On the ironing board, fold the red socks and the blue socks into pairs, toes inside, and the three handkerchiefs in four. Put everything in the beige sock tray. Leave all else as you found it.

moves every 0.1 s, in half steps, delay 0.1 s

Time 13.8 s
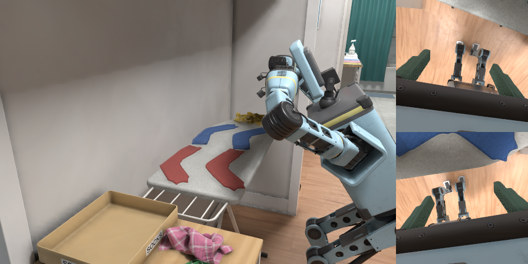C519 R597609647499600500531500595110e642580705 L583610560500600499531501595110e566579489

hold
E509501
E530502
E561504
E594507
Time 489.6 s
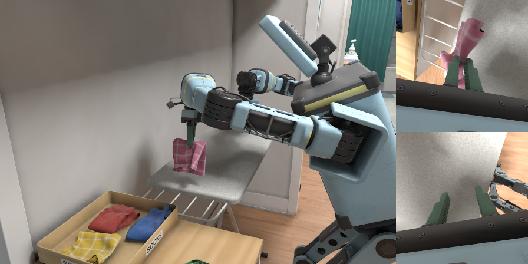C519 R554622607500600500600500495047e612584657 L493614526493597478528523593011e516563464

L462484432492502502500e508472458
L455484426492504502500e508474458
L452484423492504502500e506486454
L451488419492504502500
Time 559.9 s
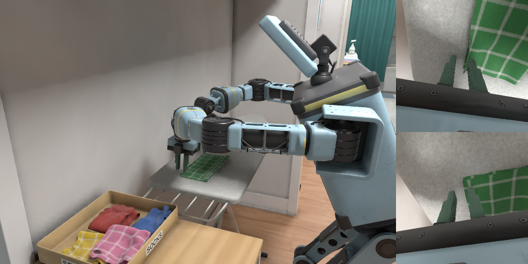C519 R504647595493600503591507458022e573584633 L483648545494600502591506459022e515584472

R496470501 L496472501
R496474501 L498474501
R498484501 L498484501
R500494500 L500494500
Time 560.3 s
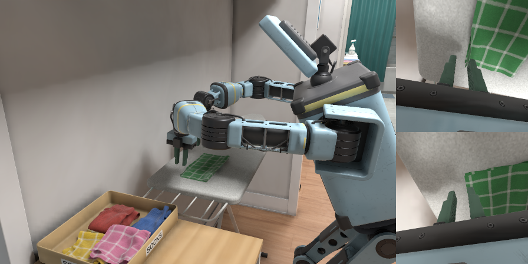C519 R503640595493600503591507458022e573581633 L483641545494600502591506459022e515581472

hold
hold
R502498499500496500500 L499498496500498500500
R504498499500492500503 L498494494500494500500
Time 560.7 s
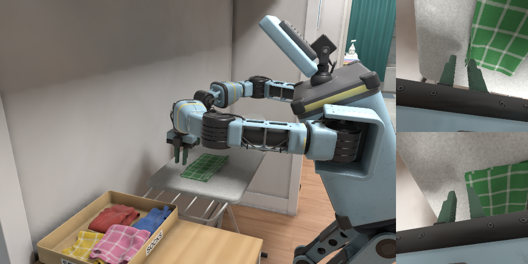C519 R503640595493600503591507458022e573581633 L483641545494600502591506459022e515581472

R504496499500490500500 L499492492502492499500
R504496499500488500500 L501492491502492499500
R503496497500488500500 L501492489500492500500
R503496497500488500500 L501490489499492498503
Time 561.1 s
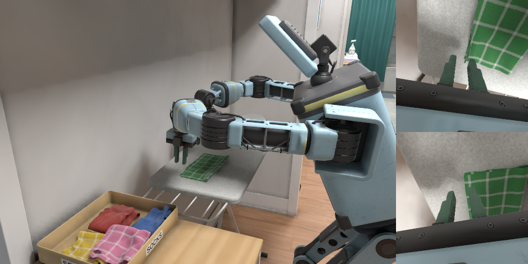C519 R504639595493600502594507466025e574580634 L483639543494600503593506464022e514580470

R506496498500486500500 L500488487499490498500
R506496498499484498504 L500488485499488498500
R506496498501480497500 L501488483499488498500
R507496496502478499500 L502486480499486498500
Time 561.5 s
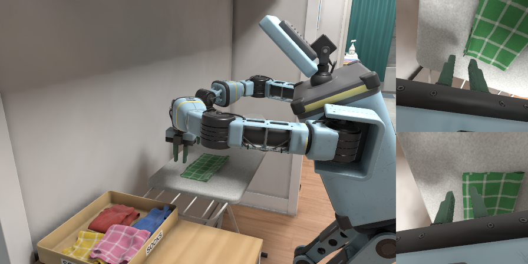C519 R505638594494600501597506477029e574580634 L483637540495600502596505472025e514579468

R509496495500478500500 L501484477499484498500e498484482
R510496497498476501504 L503482476501484497500
R510496497500474500500 L502482472501482497500
R510496497500472500503 L503482470499480498503
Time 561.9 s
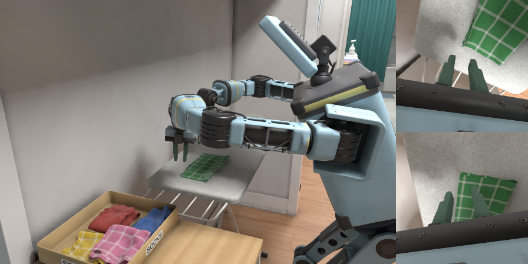C519 R507638594494600500600506495033e575580635 L483633535497600502599504484025e514576463

R509498495499468498500 L504482465499478498500
R511498494499468498504e506494505 L505482463499478496500
R513498494500466500500e506492505 L504484461499476496500
R511498496500466500500 L504484461501476496503
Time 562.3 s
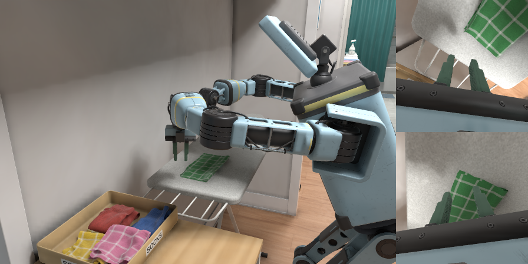C519 R509637592495600499598506519040e576579636 L484629527498600501600502501028e514574456

R513502496499466498500 L505484456501472497500
R513504496499466498500 L506484454499468498500
R515504493500466500500 L506484452499466498500
R517506493500468500504 L508488451500464500504
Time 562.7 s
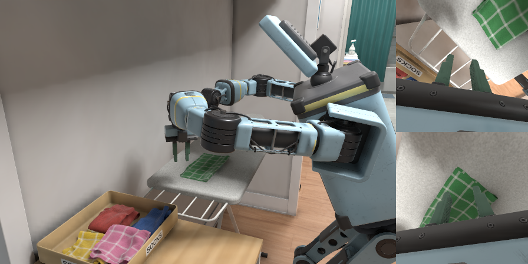C519 R512637591496600498589505545040e578580637 L485626517499600501597500523031e515573447

R515510495502470499500 L509490449500464500500e511488450
R515512495502470499503 L510488446499464498500
R515514495500470500500 L510488446499466498500
R513514494500470500500 L511492448500468500503
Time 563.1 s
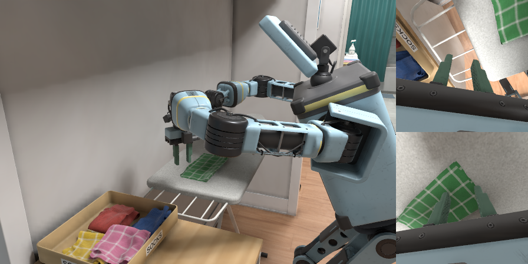C519 R515639590497600498578504562045e579581639 L487623507499600500588500547035e517571436

R511514494499472498500 L510492451500470500500
R509514495499474498500 L510492451500472500500
R508514498500476500503 L508492453499472498500
R508514498500478500500 L508492458501474497500
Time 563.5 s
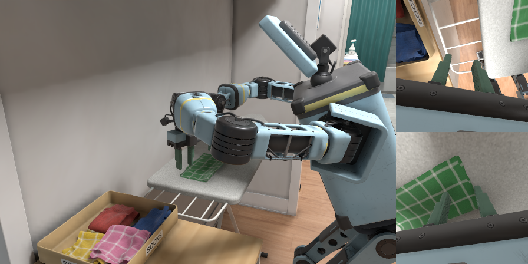C519 R518643589498600497561504579048e579583639 L489621494499600500573501568038e521570425

R504512499500480500500 L508494460502476499500
R502510499500482500500 L509496462500480500503e518494465
R502510499500486500500 L506496467500482500500
R500510500500490500500 L505494471500482500500
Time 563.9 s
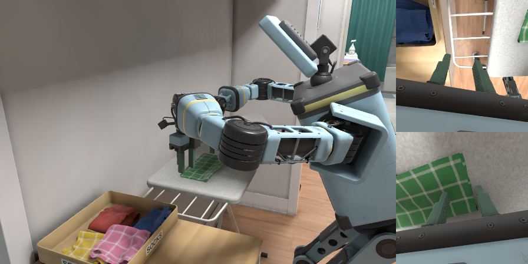C519 R519645589498600497548503588048e580584639 L491620486499600501560500580041e525570417

R500508500500494500500 L505496471499484498500
R500508500500494500500 L506496473499486498500
R500508500e500496500 L505498475500488500500
R500508500500496500500 L503498478500490500500
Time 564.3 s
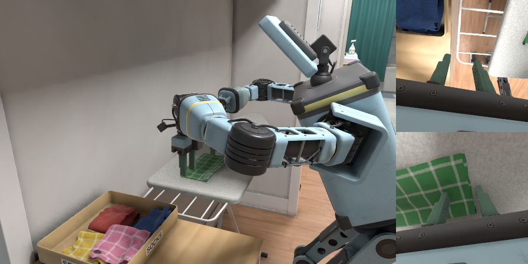C519 R519647589499600497543503590048e580585639 L493619480500600501550499586041e528570412

R500506500500496500500 L504498480500490500500
R500506500500496500500 L505498482500492500500
L503498489500496500500
hold
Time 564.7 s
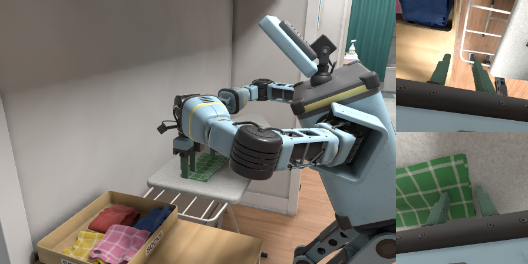C519 R519649589499600497541503591048e579585639 L493619475500600501544499590041e530571408

hold
hold
R500506500
R500516500
R500518500
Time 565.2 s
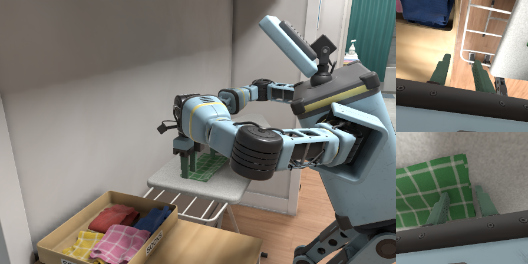C519 R519650589499600497541503591048e579585639 L493618475500600501544499590041e531571408

R500512500
R500506500
R500506500
hold
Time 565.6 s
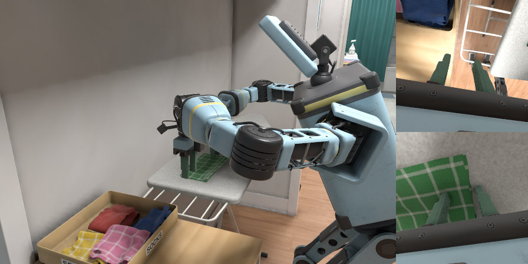C519 R519652589499600497541503591048e579587639 L493618475500600501544499590041e530571408

hold
hold
hold
R500506500
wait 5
R499506498500500500494
R499506496
R498504492498500501489
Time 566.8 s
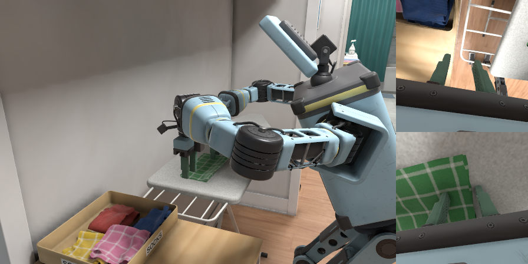C519 R519652589499600498541503591048e579586639 L494619475500600501544499590041e530571408

R498504492
R498504494497500499495
R498506492
R496506493498500501493
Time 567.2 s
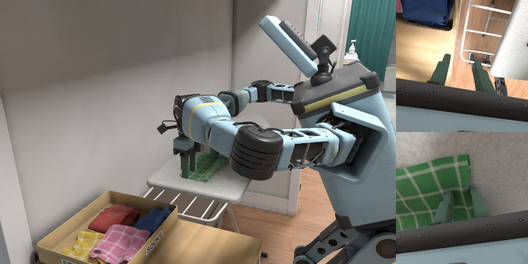C519 R518652588499600497541503591031e578587638 L493618475500600501544499590041e530571408

R495506491
R498504494498500501494
R498506492
R498506494498500501494
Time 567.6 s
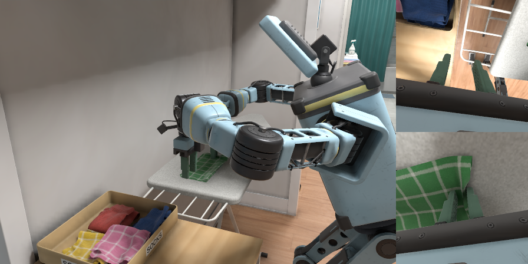C519 R518652586498600496541504591018e578587638 L493619475500600501544499590041e531571408

R498506492
R498506494498500501495
R498504492496500501500
R498506492
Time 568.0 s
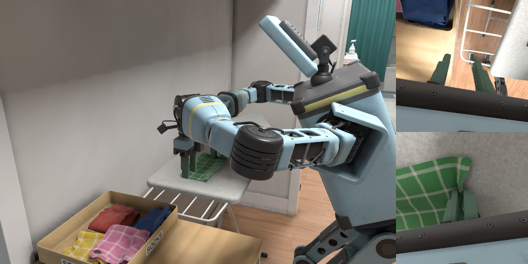C519 R517652585498600496541505591008e577587637 L494618475500600501544499590041e530571408

R498506492
hold
R499506496
hold
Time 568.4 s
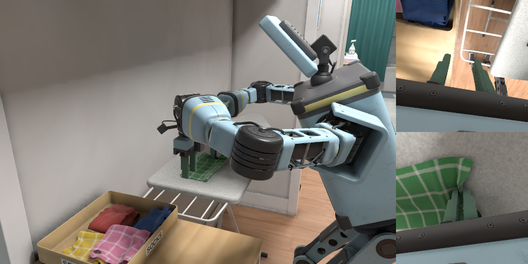C519 R517652584497600494541506591007e577587637 L494618475500600501544499590041e530571408

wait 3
R499498496
R498494492
R495490491499500498495
R498488492
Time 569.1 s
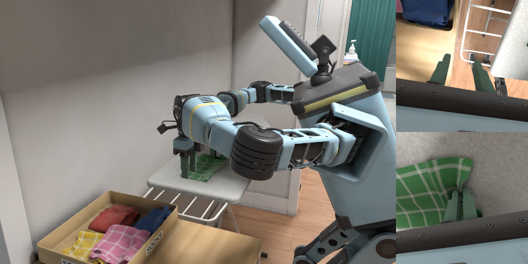C519 R517651583497600494541506591006e577587637 L493619475500600501544499590041e531571408

R498484492
R496482489502500499500
R494480487
R493480485
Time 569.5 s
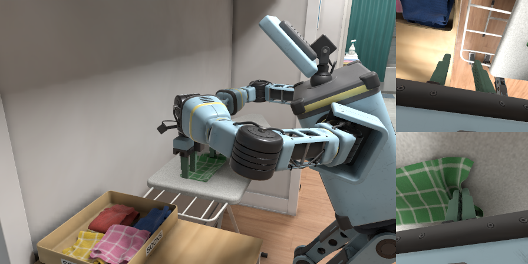C519 R516648581498600495541506591004e575586635 L493618475500600501544499590041e530571408

R493478483502500499500
R491474480504500499500
R490472476506500498500
R489474472507500496500
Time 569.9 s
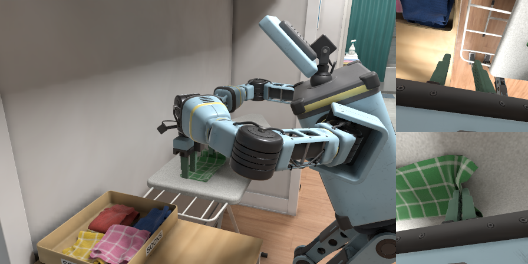C519 R514643577499600496541504591004e572583632 L493618475500600501544499590041e530571408

R486476469507500496500
R485476465507498496500
R483480461510498497500
R482484457511500496500
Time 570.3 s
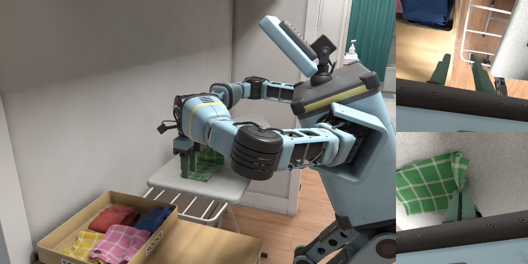C519 R511637571502600502540498591004e566579624 L493619475500600501544499590041e530571408

R482490457513500494500
R482496455511500494500
R481504454511500496500
R482508455511500496500
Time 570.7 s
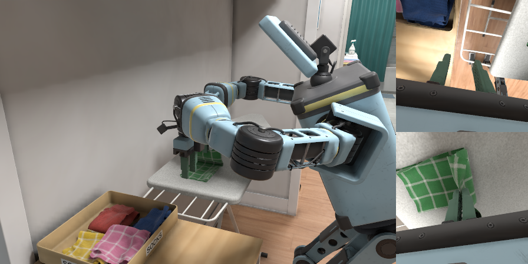C519 R507634561505599510540488591004e559577610 L493619475500600501544499590041e530571408

R482510457509500495500
R485512459507500496500
R486516462508498498500
R485520467508498498500
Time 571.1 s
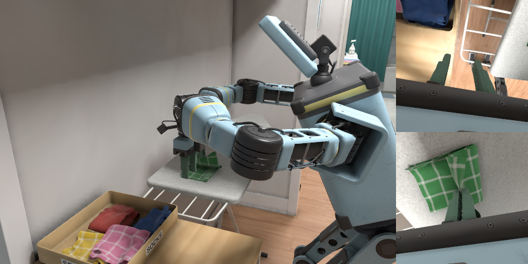C519 R503636551509598517540481590004e554578596 L493619475500600501544499590041e530571408

R487522473506500498500
R490522476506500498500
R493522479
R494520481502500499500
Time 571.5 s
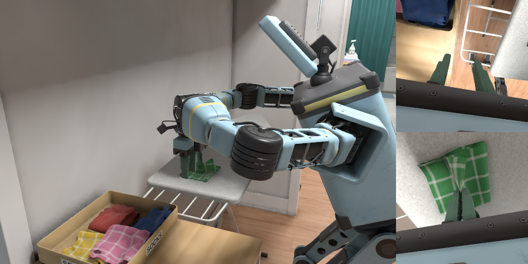C519 R500641545510597523539475589004e552581585 L493619475500600501544499590041e530571408

R493520485
R494518489502500499500
R496516493
R498514492
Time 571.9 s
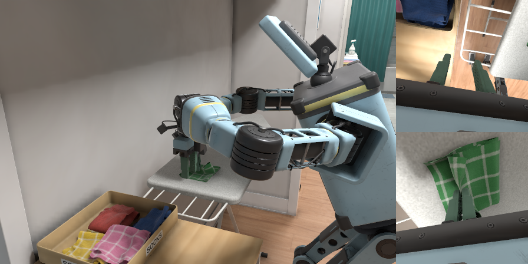C519 R499645542511597524539474588004e551584579 L493619475500600501544499590041e530571408

R498514492502500499500
R498512494
R499508496
hold
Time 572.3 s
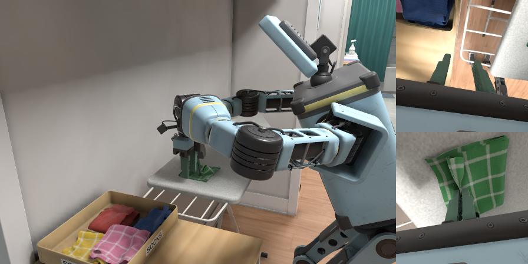C519 R498648540511596525539473588004e551586575 L493619475500600501544499590041e530571408

hold
R501502497496500501510
R500502494492500502511
R498502492490500503500
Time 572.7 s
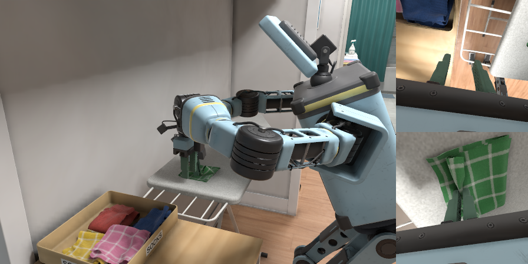C519 R498649540511597524539474588013e551586576 L493619475500600501544499590041e530571408

R498502492491500505507
R500502494491500505500
R500502494491500505500
R499502490491500505500
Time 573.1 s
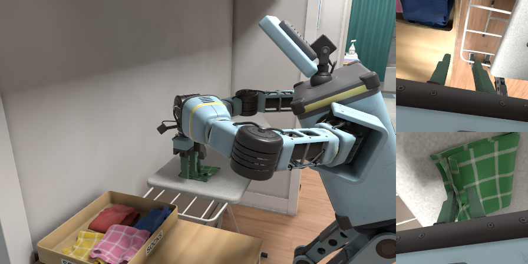C519 R498649538508598517539481590022e551586580 L493619475500600501544499590041e530571408

R496502487487502506500
R496502487487500504500
R496504487487500504500
R498504486487500506500
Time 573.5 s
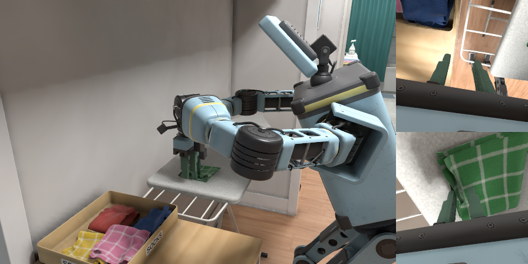C519 R498650536504600509540491591022e552587583 L493619475500600501544499590041e531571408

R498502486487500506500
R497500490490500503500
R498500494494500502500
R498500494496500501500
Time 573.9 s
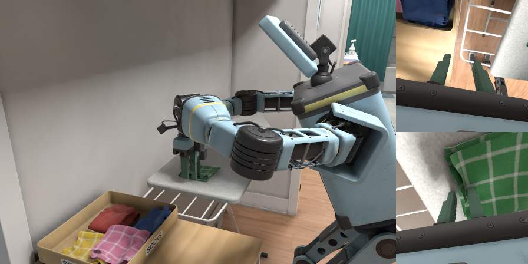C519 R497650533500600500540500592022e552588587 L493619475500600501544499590041e531571408

R499500496496500501500
R501500496497500503500
R501500496497500503500
R499500496496500501500
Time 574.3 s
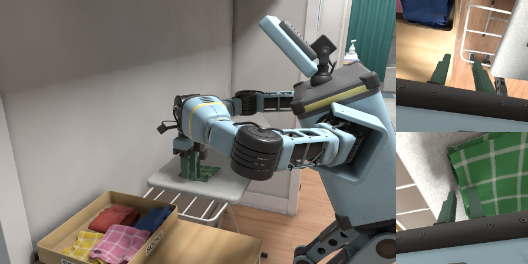C519 R497650532499600497540503592022e552589588 L493619475500600501544499590041e530571408

R499500496
R499500496496500501500
R498496494
R499482496
